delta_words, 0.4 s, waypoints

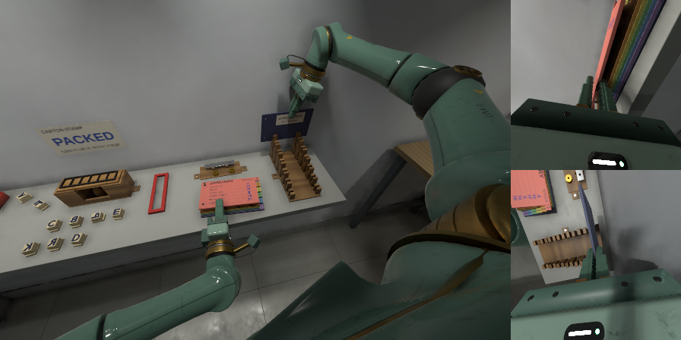R 119 323 576, -30 95 0, -24 -8 97, 3. L -102 468 311, -15 6 99, 1 100 -6, 12. Base. Head -33 46. Camera 514, 0 72 70, 100 0 0

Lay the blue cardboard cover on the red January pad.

R up 2 tipaway 0 close 3 L right 3 up 1 near 3 tipaway 0 B500500500
